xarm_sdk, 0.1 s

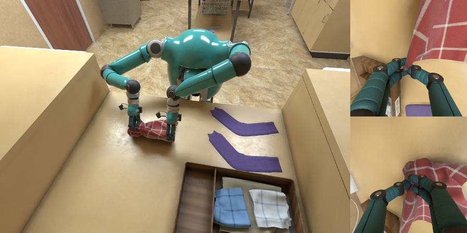R 495 -263 81, 49 0 -87, -87 0 -49, 0, tips 0 -5 142, 12 8 145, -12 7 145. L 527 -44 102, 50 0 -87, -87 0 -50, 0, tips 0 0 142, 12 -5 146, -12 -3 145. Base. Camera 1010 120 878, -62 -17 -77, -22 98 -5
right.set_servo_cartesian([495.1, -263.3, 80.9, -150.5, 0.1, -89.7])
right.set_gripper_position(0)
right.move_thumb(0.0, -4.6, 141.8)
right.move_index(11.5, 7.8, 145.1)
right.move_middle(-11.5, 6.7, 144.9)
left.set_servo_cartesian([526.7, -44.2, 101.7, -150.1, 0.2, -89.9])
left.set_gripper_position(0)
left.move_thumb(0.0, 0.4, 142.3)
left.move_index(11.5, -5.4, 145.9)
left.move_middle(-11.5, -2.6, 145.0)
base.move(0.0, 0.0, 0.0)

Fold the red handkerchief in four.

right.set_servo_cartesian([517.0, -263.1, 61.3, -149.4, 0.3, -89.6])
right.move_thumb(0.0, 9.1, 134.6)
right.move_index(11.5, -7.2, 138.0)
right.move_middle(-11.5, -6.6, 138.3)
left.set_servo_cartesian([552.5, -43.8, 78.0, -148.7, 0.1, -89.9])
left.move_thumb(0.0, -14.4, 132.6)
left.move_index(11.5, 9.9, 138.2)
left.move_middle(-11.5, 10.0, 138.2)
base.move(-0.1, 0.0, 0.0)
